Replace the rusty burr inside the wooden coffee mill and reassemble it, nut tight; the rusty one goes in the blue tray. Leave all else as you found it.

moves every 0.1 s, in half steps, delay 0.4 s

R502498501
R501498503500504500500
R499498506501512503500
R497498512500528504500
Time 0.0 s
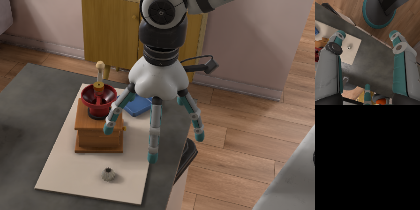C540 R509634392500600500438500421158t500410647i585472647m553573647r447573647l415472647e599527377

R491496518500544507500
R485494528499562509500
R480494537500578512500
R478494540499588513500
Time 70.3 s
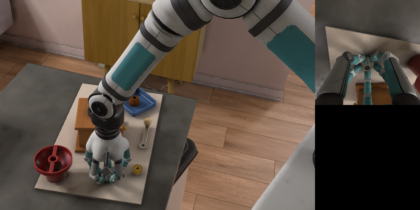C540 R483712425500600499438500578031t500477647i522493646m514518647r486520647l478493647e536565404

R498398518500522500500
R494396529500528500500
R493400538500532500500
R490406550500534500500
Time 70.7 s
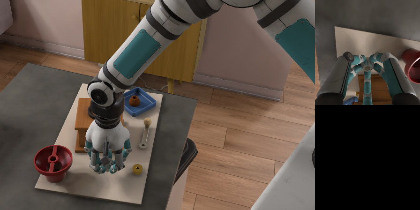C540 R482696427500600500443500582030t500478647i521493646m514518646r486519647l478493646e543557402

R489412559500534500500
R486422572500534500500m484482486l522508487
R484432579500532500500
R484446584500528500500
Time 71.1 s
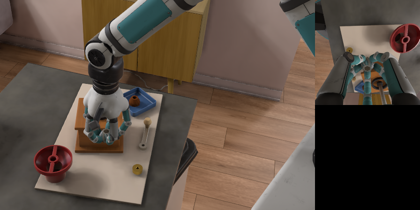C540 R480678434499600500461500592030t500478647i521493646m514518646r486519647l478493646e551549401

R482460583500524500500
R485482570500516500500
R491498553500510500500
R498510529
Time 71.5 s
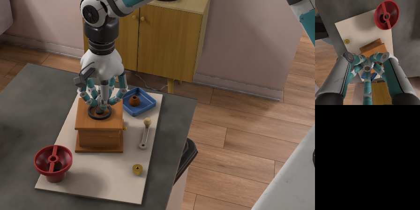C540 R476662453499600500486500599030t500478647i521493646m514518646r486519647l478493647e553549406

R500514512
R502510501
hold
R504498500
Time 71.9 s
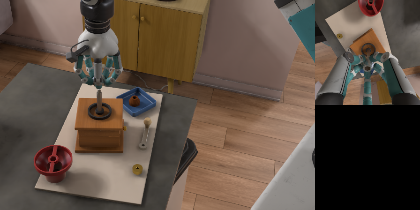C540 R474662462500600499492501600030t500478647i521493646m514518646r486519647l478493647e550554412

Rm483482486r515480487
hold
hold
R503504499
R503514502500498500500
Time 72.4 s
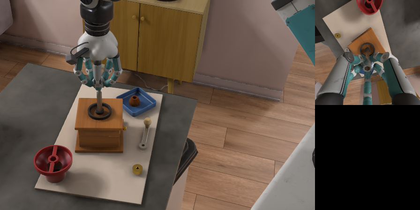C540 R473664462500600500492500600030t500478647i521493646m514518646r486519647l478493647e550555412

R503522502
R503526502
R504524500
R504518500
R504512500i482505490m482483486r515480486l522509487
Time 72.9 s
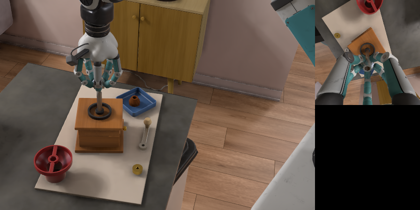C540 R473666462500600500491500600030t500478647i521493646m514518646r486519647l478493647e549556413

R503510499
hold
hold
hold
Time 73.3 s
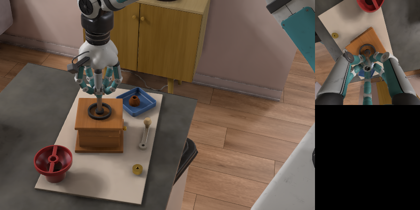C540 R474671463500600500491500600030t500478647i521493646m514518646r486519647l478493647e548558413

R503506502
R503520502
R504538500
R504548500
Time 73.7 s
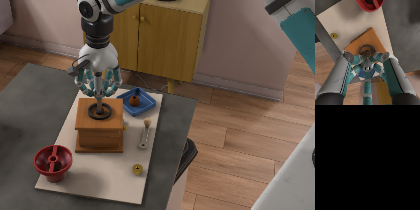C540 R474672462500600500491500600030t500478647i521493646m514518646r486519647l478493647e547558414

R503546502
R504538500
R504526500
R504518500
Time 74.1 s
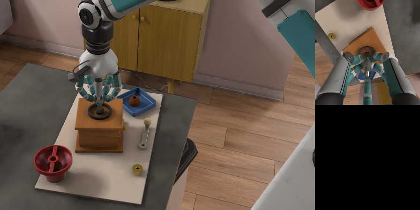C540 R474680463500600500491500600030t500478647i521493646m514518646r486519647l478493647e545562415

R502508501
hold
hold
R502498501
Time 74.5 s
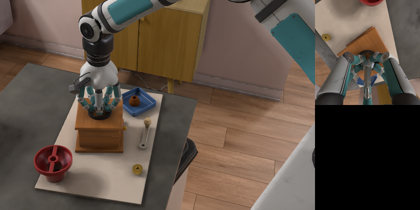C540 R474686463500600500491500600029t500478647i521493646m514518646r486519647l478493646e543565416

hold
hold
hold
hold
Ri483505491m481483485l522510486
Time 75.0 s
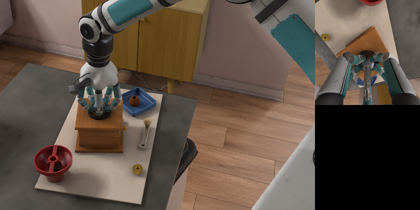C540 R473686463500600500491500600029t500478647i521493646m513518646r486519647l478493647e543565416

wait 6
R504500500t499514493i486504493m486485489r512484490l518508490
R504504500500502500500t500505498i495501498m494494497r505493497l507503497
R504500500t500499500i501500500m500501500r500500501l499500500
R504496500r499500500
Rt500499500m500501500r499500500
Ri500500499r500501499l500500499
Rt500498499i502499499m501502499r499502499l498500499
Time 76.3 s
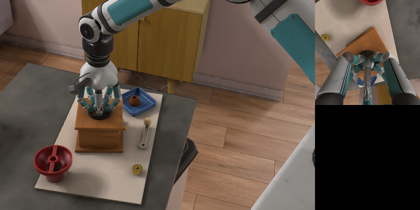C540 R473686463500600500492500600031t500478647i521493646m514518647r486520647l478493647e543565416

Rt500493499i506498500m503505499r497505499l494498500
Rt500492499i508497500m504507499r496505499l493498500
Rt500495500i506498501m503505500r498503500l495498500
Rt500499500i502500500m501502500l499499500
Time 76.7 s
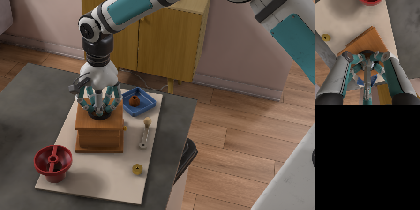C540 R474686463500600500492500600036t500475647i524492646m516520647r484522647l476492646e543565416

R503488499t500497500i503499500m502502500r498502500l497499500
R503476499t500494500i506498500m504505500r496505500l494498500
R503458499t500490500i509497500m505508500r494508500l491497500
R503444499t500489500i511497500m506509500r493509500l489496500
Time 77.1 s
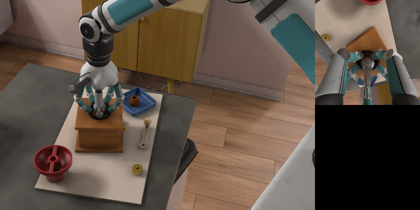C540 R474686463500600500492500600047t500469646i530490646m519526646r482525646l470491646e543565416

R503430499t500489500i511496500m507510500r493510500l488496500
R501424498t500489500i512496500m507510500r493510500l488496500
R495428490500496500500t500489500i512496500m507510500r493510500l488496500
R488438478500492500500t500488500i512496500m507510500r493510500l489496500
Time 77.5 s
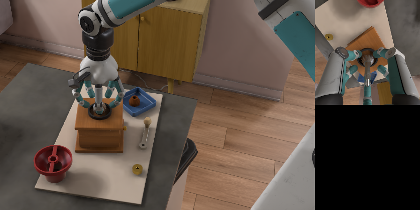C540 R474677463500600500492500600067t500458646i539487646m524533646r475533646l461487647e546561415

R478458463500488500500t500488500i512496500m507510500r493510500l489496500
R470480449500486500500m506507500l491497500
R460508435500484500500
R453528424500478500500
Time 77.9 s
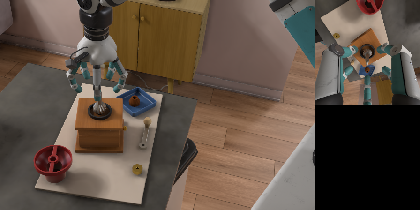C540 R472664460500600500489500599091t500446646i551483646m531543646r468543646l449483647e549555411

R450546420500474500500l499500500
R451556423500474500500
R454566427500476500500
R456570431499476502500
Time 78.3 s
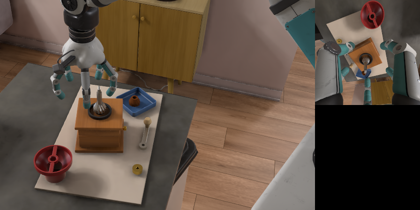C540 R463664447500600500477500597107t500438646i559481646m536550646r464550646l441481647e545556406

R464570440499480502500
R473566453499486502500
R483552471
R494536487
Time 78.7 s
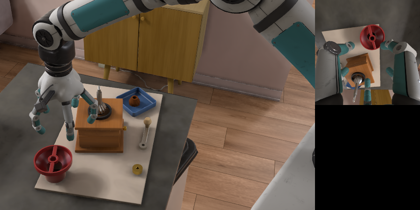C540 R453678431501600500459500591108t500438646i559481646m537550646r464550646l441481647e536564401

R500516496
R503504499
hold
hold
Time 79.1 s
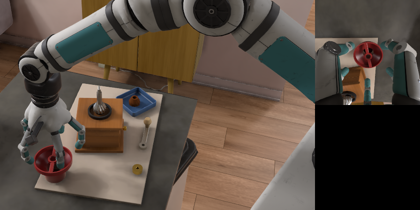C540 R448691424500600500453500588108t500438646i559481646m537550646r464550646l441481647e530572399

R502508501
R502518501
R503530502
R503534502
R502530501
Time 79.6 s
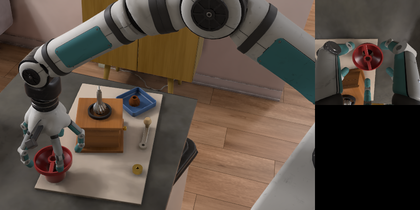C540 R448692424500600500453500589108t500438646i559481646m537550646r464550646l441481647e530573399

R502520501
R502508501
R504502500
hold
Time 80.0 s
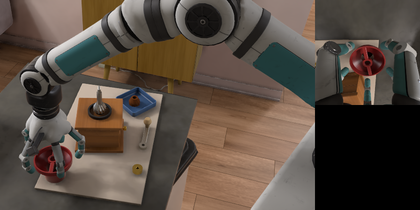C540 R448699424500600500454500589108t500438646i559481646m537550646r464550646l441481647e528577400

hold
Rt500502500i498501500m498498500r501498500l502501500
R503496499500502500500t500506500i495502500m496495500r503496500l505502500
Rt500509500i491503500m494493500r505493500l508503500
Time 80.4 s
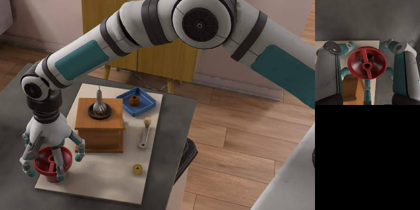C540 R448700424500600500454500589108t500438646i559481646m537550646r464550646l441481647e527578400

Rt500505500i495502500m497496500r503496500l505501500
Rt500505500i495502500m497496500r503496500l505501500
R502498501t500499500i496501500m498497500r503496500l505501500
Rt500506499i492503499m495493499r505493499l508503499
R503496502t500513498i483505497m490486497r510486497l517506497
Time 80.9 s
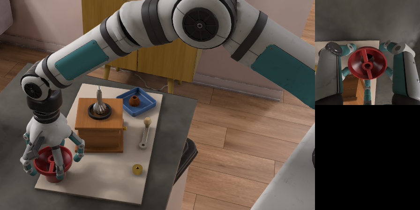C540 R448700424500600500454500589094t500445646i553483646m532544646r468545646l447483647e527578400

R504486500500498500500t500519496i476508494m485480494r514480494l524508494
R504470500m486480495
R503440502502498501500
R504416505t500517497
R512396512i477506495
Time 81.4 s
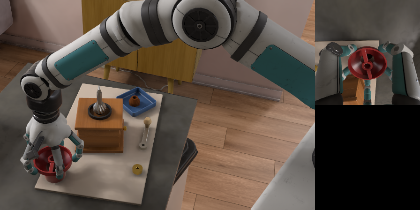C540 R448700424500600500454500589090t500446646i551484646m531543646r469543646l449483647e527577400

R519388523
R526390535
R534398544
R541406556498498499500
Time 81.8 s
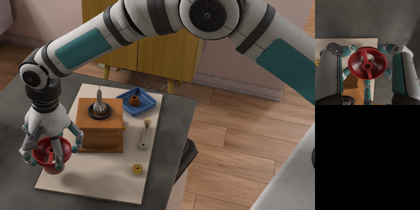C540 R448687425500600501453499588089t500447646i551484646m530543646r469542646l450484646e532568399

R547414564
R552428572
R556438577
R557452582
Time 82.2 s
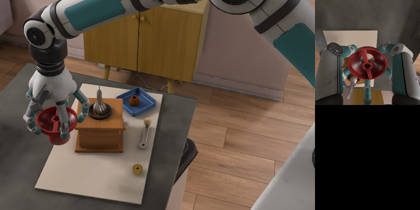C540 R453665433500600501453499588089t500446646i551484646m530542646r469542646l450484646e542557400

R558464581
R550482568
R539500552
R523512528
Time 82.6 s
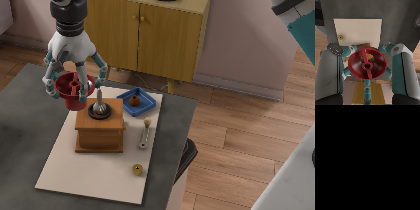C540 R466650451500600500452500588089t500447646i551484646m530542646r469542646l450484646e550552405

R510514511
R504508500
R503500499502498501500
Ri476505495m488480495r514482495l522507495
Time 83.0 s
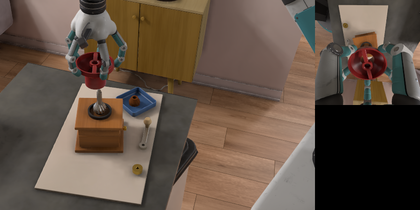C540 R473650462500600500452500588089t500447646i551484646m530542646r469542646l450484646e553551410

R504496500500500500500
R504498500
R504506500
R504516500
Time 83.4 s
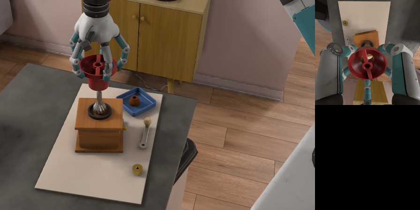C540 R473652462500600501451499587089t500446646i551484646m531542646r469542646l450484646e553551410

R504532500
R504546500
R504554500m486480495l522506495
R504552500
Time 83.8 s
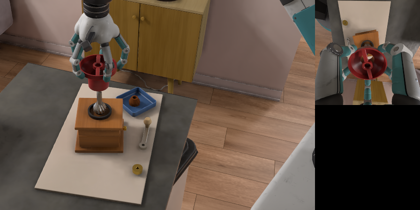C540 R473653462500600500452500588089t500446646i551483646m531542646r470542646l450484646e552552410

R504542500
R504534500
R504524500
R504518500
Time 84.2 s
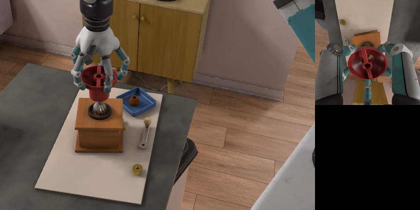C540 R474664462500600500452500588089t500446646i551483646m531542646r470542646l450484646e549556412

R503516499
R503516499i476507495r512481495l522505495
R503514499
R504512500
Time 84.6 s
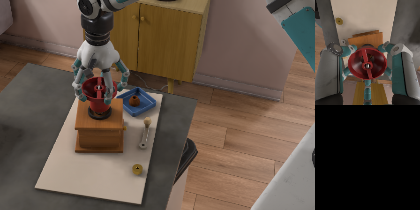C540 R474672462500600500452500588089t500446646i551483646m531542646r470542646l450484646e548558413

hold
hold
hold
R503502499t500509499i488503498m493490498r507491498l512503498
